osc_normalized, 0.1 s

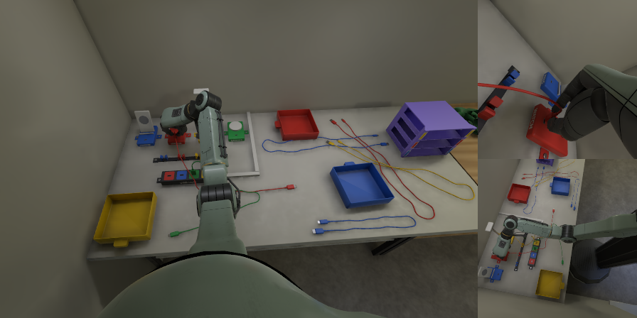R 814 38 60, 36 9 -93, 31 93 21, 1, tips 19 42 148, 22 70 150, 8 54 76, -14 51 68. Base. Head -17 51. Camera 102 -22 720, 60 -18 -78, -29 -96 0

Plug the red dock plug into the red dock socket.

[0.001, 0.000, -0.003, 0.000, 0.000, 0.000, 1.00, 0.000, 0.000, 0.000, 0.000, 0.000, 0.000, 0.000, 0.000, 0.000, 0.000, 0.000, 0.000, 0.000, 0.000, 0.000, 0.000, 0.000]
